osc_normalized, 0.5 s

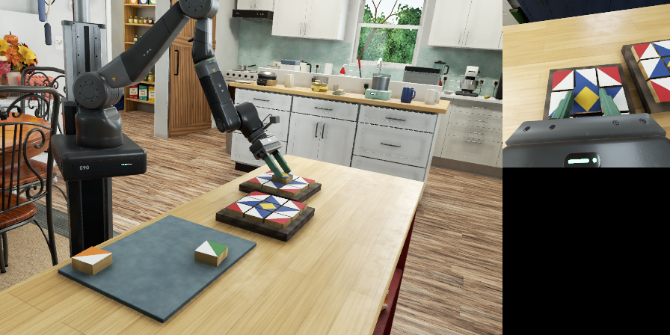R 477 465 65, 64 32 -70, 45 -89 0, 49. Base. Camera 1415 -279 422, -80 53 -28, 53 84 8

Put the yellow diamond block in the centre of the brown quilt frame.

[0.000, -0.002, -0.069, 0.000, 0.000, 0.000, -0.07, 0.000, 0.000, 0.000]
